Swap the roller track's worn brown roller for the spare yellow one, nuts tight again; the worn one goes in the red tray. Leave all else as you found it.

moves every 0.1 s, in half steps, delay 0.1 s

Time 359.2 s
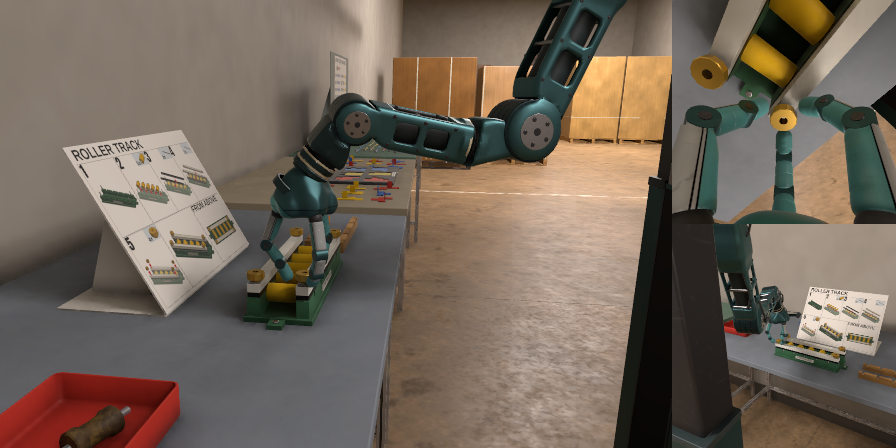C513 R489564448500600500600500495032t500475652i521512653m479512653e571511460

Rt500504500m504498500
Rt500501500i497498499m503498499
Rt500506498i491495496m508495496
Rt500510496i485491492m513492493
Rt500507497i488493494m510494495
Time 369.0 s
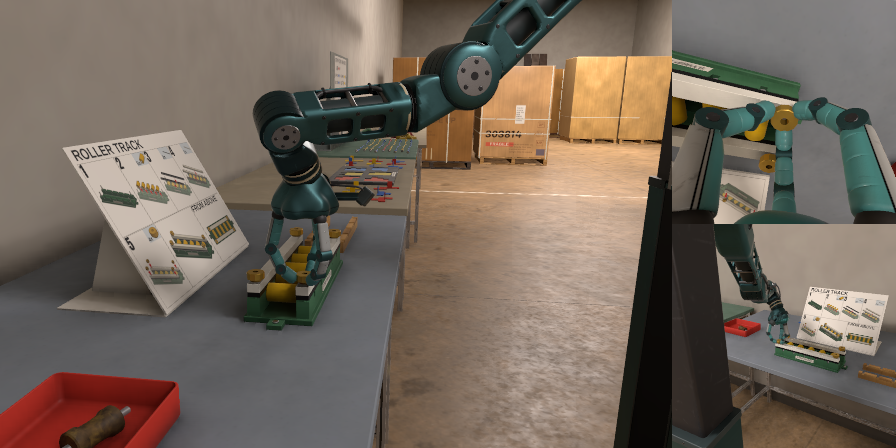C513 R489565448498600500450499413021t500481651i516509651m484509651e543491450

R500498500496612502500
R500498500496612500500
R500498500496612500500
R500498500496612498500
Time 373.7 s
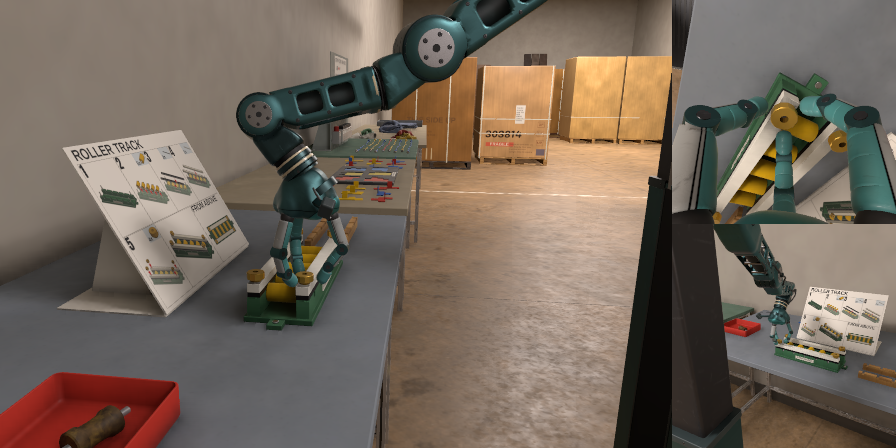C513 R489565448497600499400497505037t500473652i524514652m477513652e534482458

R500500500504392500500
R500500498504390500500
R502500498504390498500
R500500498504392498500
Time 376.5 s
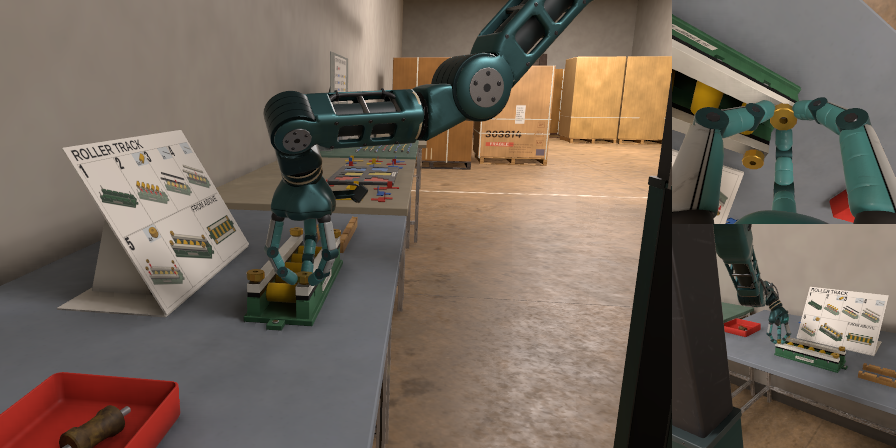C513 R489565447500600500483500401021t500481652i516509651m484509651e548495449

R502498500496608504500t500514494i483490491m517490490
R502498500496612502500i484491491
R500498500496614500500m517490490
R502498500496614500500t500513494i485491492m516490491
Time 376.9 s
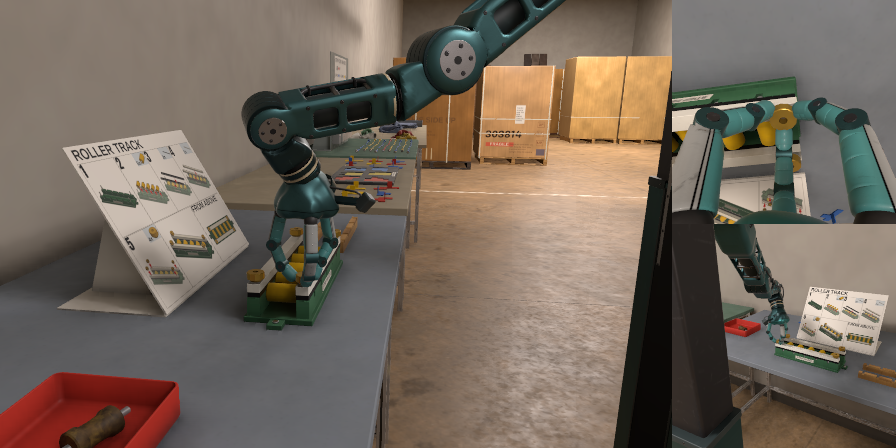C513 R489565447496600499421497438021t500481652i516509651m484509652e538485451

R502498500496614500500t500512494i486491492m515490491
R500498500496612500500m515491491
R500498500496612498500i486492492
R500498500496612496500m515491492
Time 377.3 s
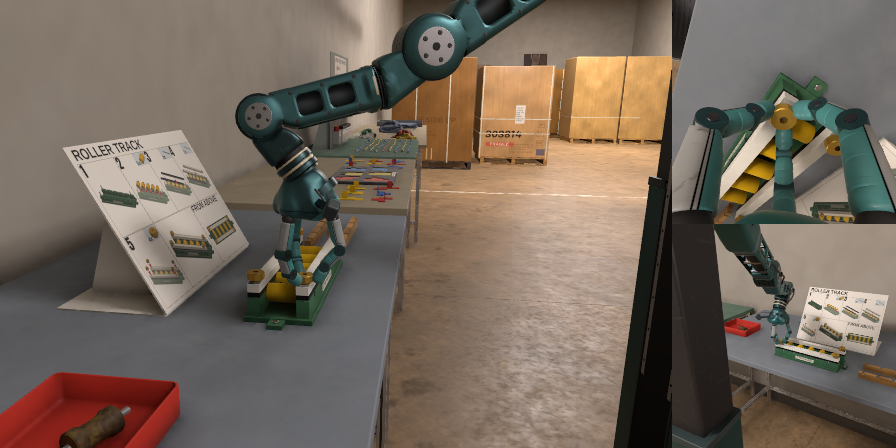C513 R489565448496600501402496518021t500481651i516509651m484509652e535483458

R500498498496612496500
R500498498498612498500i485491492m515490491
R500498498498614500500
R500498498498614500500
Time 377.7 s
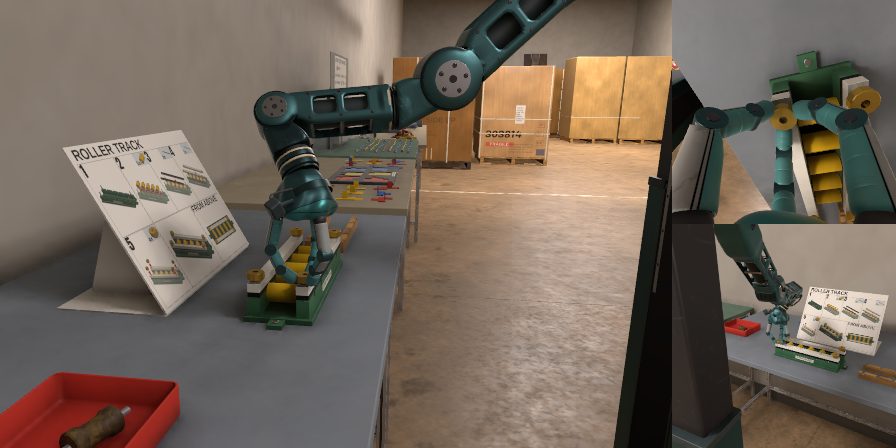C513 R489565448500600501447499585021t500481651i516509651m484509652e544494464

R500498498500612500500
R500498498500612500500
R500498498500612502500
R500498498500612502500
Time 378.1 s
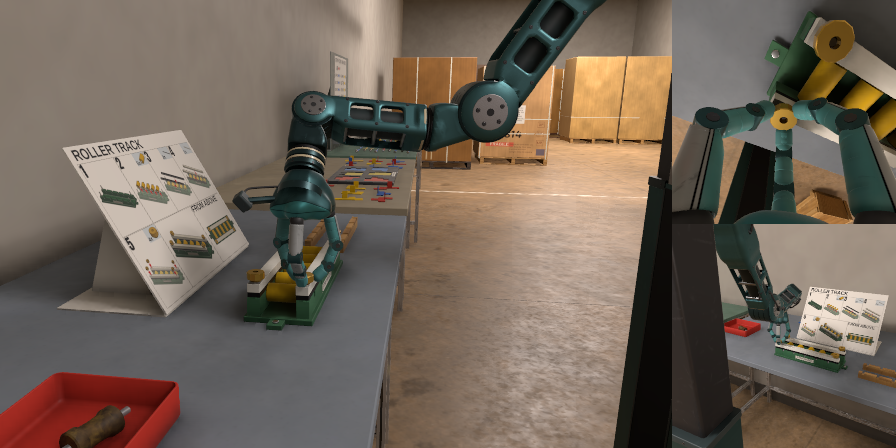C513 R489565448501600500528499596021t500481651i516509651m484509652e559506465

R500498500500610502500
R498498500502600502500
R498496500502564502500i486491492m515490492
R498496500i486491492m515490492
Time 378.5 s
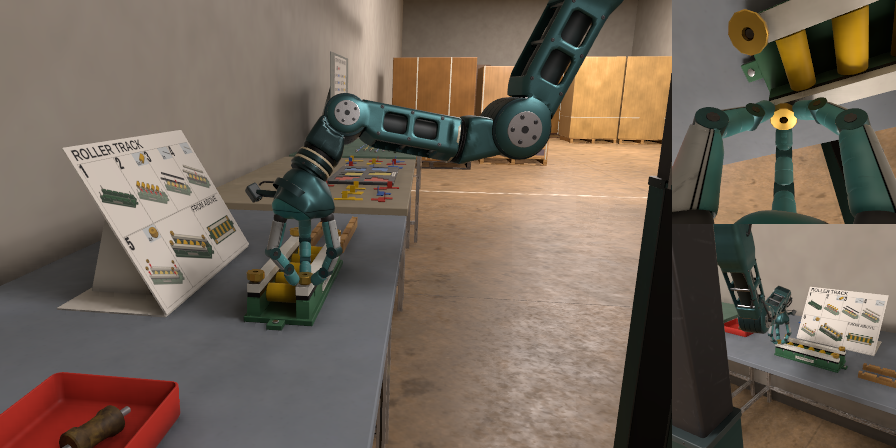C513 R489565447501600499588500547021t500481651i516509652m484509652e570511463

Ri486491491m515490491
Ri485490492m515490492
Rt500508496i489493494m511492494
Rt500503499i496497498m504497498
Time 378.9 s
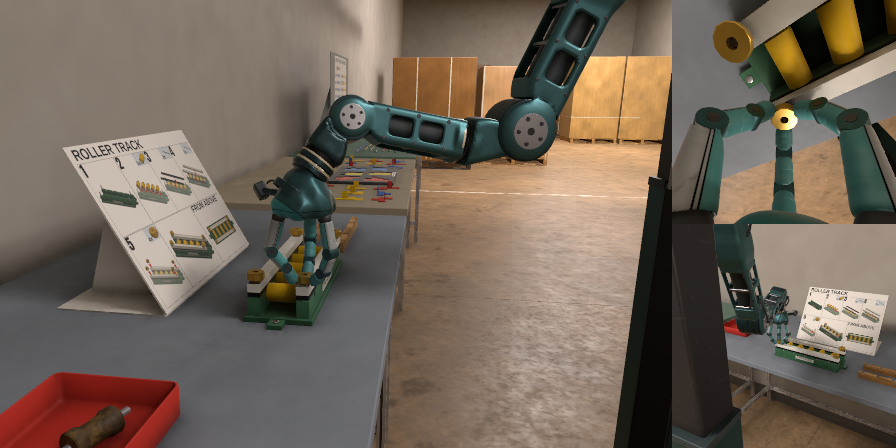C513 R489565447500600500592500538021t500481651i517510652m484509652e571511462

Rt500499500i501500500m499500500
Rt500499500
Rt500498500i501501500m499501500
Rt500497500i501501500m499501500
Rt500494500i505503499m495503499
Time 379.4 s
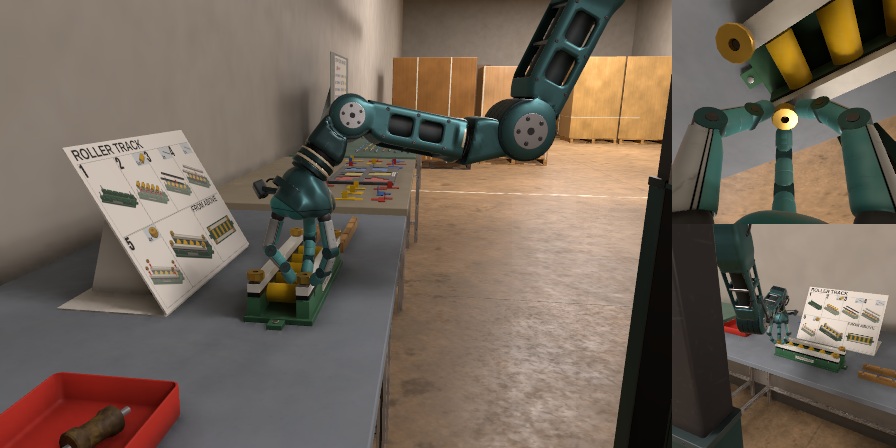C513 R489565447500600500592500538026t500480652i519511652m481511653e571511462

Rt500488500i510506500m489507499
Rt500490501m490506500
Rt500493501
hold
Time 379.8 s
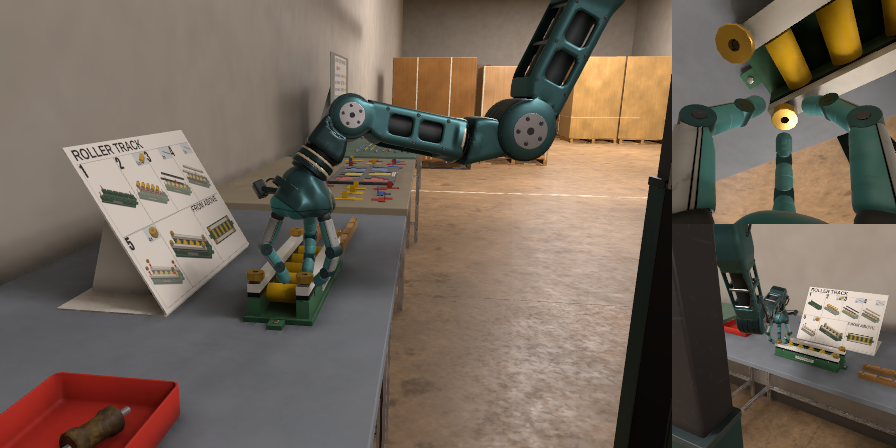C513 R489565447500600500592500538046t500469652i527515652m473516652e571511462

hold
Ri501501500
hold
R500498500
R500488500
R500478500
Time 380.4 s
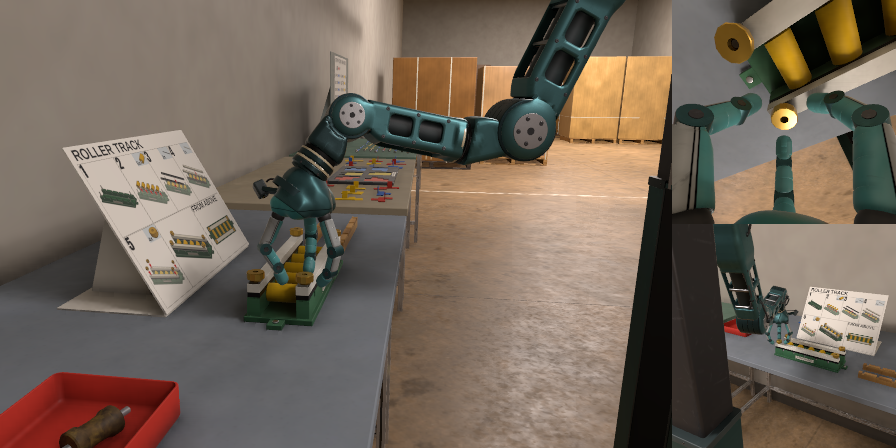C513 R489564447500600500592500538052t500466653i530517652m470517652e571511462

R502466500
R506454500500498500500
R512440503500496500500
R522430505500494498500
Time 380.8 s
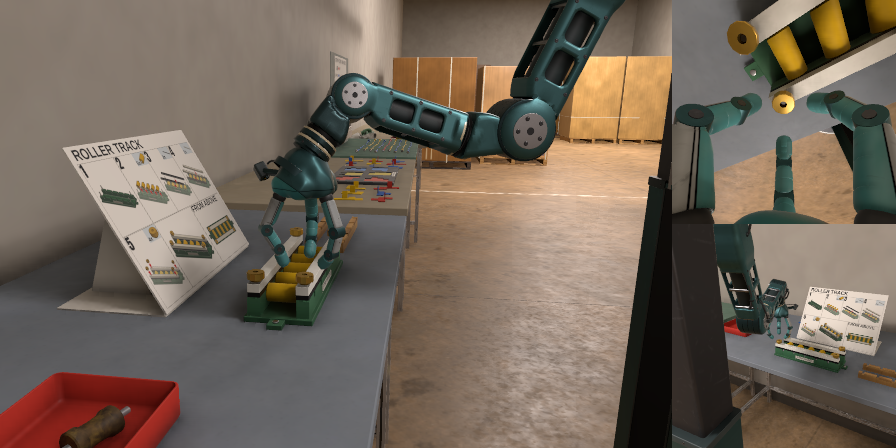C513 R490556447499600500592501539052t500466653i530517652m470517652e570511462

R538424506500492498500
R550422508500492498500
R558428510500492498500
R558438508500492498500
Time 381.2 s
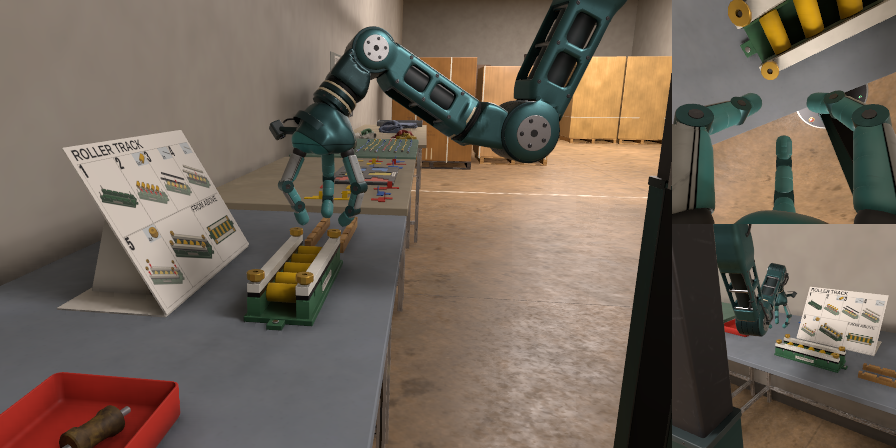C513 R498539449499600500590501544052t500466653i530517652m470517652e572512463

R552452508500494498500
R544462508500496498500
R534470505500496498500
R524478503
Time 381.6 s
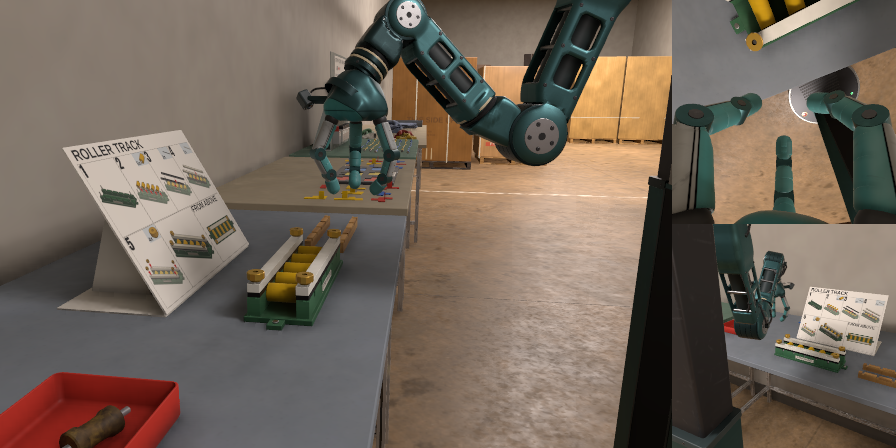C513 R509529451499600500588501548052t500466653i530517652m470517652e576513464

R514490503500498498500
hold
R500500500
hold
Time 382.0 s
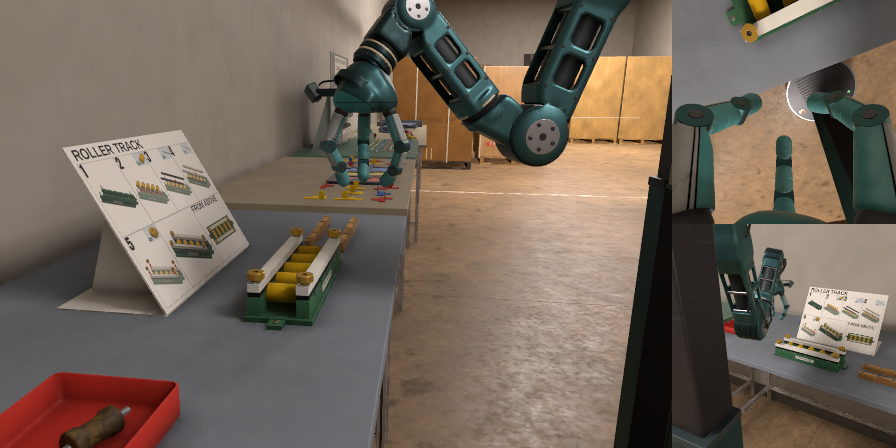C513 R511527451500600500587500549052t500466653i530517652m470517652e576513464

hold
hold
hold
hold
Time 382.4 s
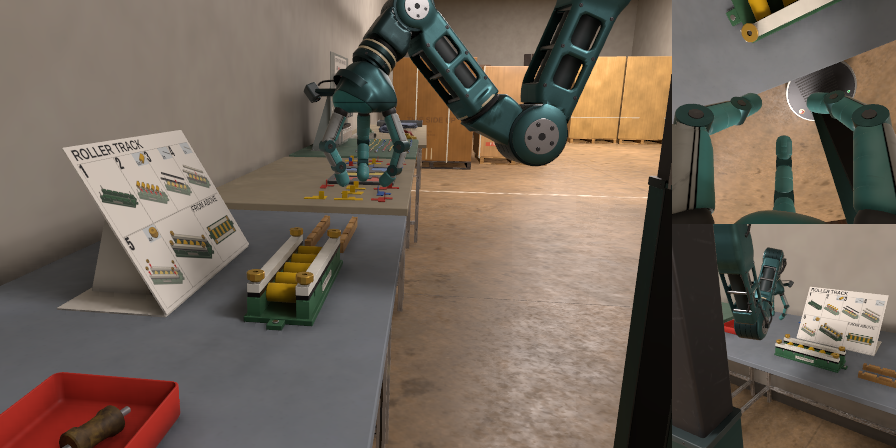C513 R511527451500600500587500549052t500466653i530517652m470517652e576513464

hold
hold
hold
hold
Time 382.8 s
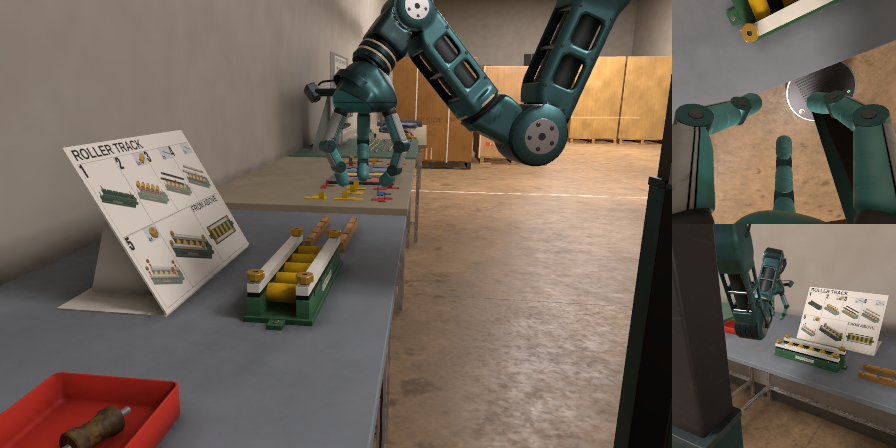C513 R511527451500600500587500549052t500466653i530517652m470517652e576513464

done
